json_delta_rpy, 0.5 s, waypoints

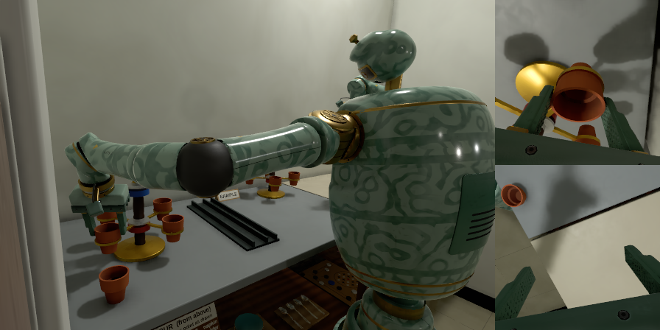R 453 -298 317, 1 0 -100, 100 0 1, 110. L 344 679 109, 31 -12 -94, 35 94 0, 58. Base. Camera -361 701 408, 85 -49 -20, -49 -87 4

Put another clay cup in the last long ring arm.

{"right": {"position": {"x": 0.4, "y": -0.1, "z": -0.2}, "rotation": {"roll": 0.2, "pitch": 0.3, "yaw": 0.0}}, "left": {"position": {"x": -0.3, "y": 0.2, "z": -1.0}, "rotation": {"roll": 0.1, "pitch": 0.1, "yaw": 0.0}, "grip": 0.65}, "base": {"forward": 0.4, "left": 0.5, "turn_left": 0.0}}
